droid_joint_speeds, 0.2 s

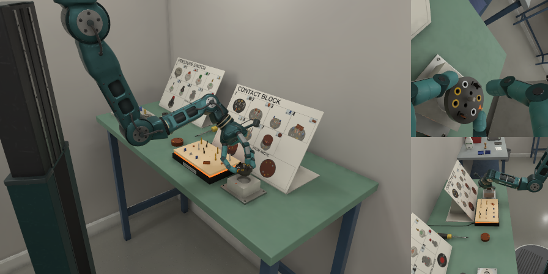R joints -23 11 94 -32 -72 141, 520 0 109, 23 -78 -58, -75 -52 41, 48, tips 0 -39 152, 16 9 148, -35 20 153. Torso joints 811. Base. Camera 288 -900 650, 10 90 -43, 99 -11 -1

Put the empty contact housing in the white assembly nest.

[0.04, 0.02, -0.20, -0.02, 0.10, 0.07, 0.77, 0.000, 0.000, 0.000, 0.000, 0.000, 0.000, 0.000, 0.000, 0.000, 0.000, 0.000, 0.000, 0.00]
